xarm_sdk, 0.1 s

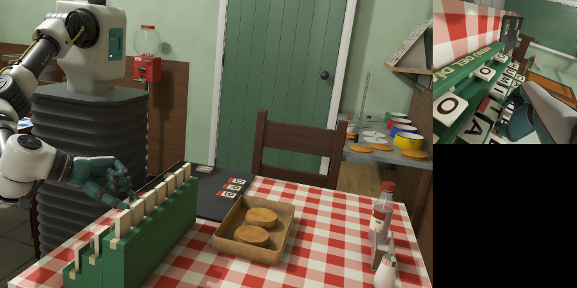R 470 -548 140, 92 0 -40, -3 100 -8, 20, tips 15 21 125, 15 67 125, 7 45 63, -10 43 56, -22 41 51. Base. Camera 853 -1178 498, -29 91 -29, 94 33 7
arm.set_servo_cartesian([470.3, -547.7, 140.1, -168.1, 65.9, -167.3])
arm.set_gripper_position(178)
arm.move_thumb(15.0, 20.9, 124.6)
arm.move_index(14.7, 67.4, 125.1)
arm.move_middle(6.7, 44.7, 63.0)
arm.move_ring(-10.5, 43.0, 55.9)
arm.move_little(-21.8, 41.4, 50.8)
base.move(0.0, 0.0, 0.0)

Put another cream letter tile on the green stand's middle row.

arm.set_servo_cartesian([473.8, -545.8, 136.5, -171.0, 68.4, -170.5])
arm.set_gripper_position(43)
arm.move_thumb(15.2, 29.6, 123.3)
arm.move_index(15.7, 59.4, 123.2)
arm.move_middle(6.7, 44.5, 62.7)
arm.move_ring(-10.7, 43.3, 55.6)
arm.move_little(-21.4, 41.3, 50.8)
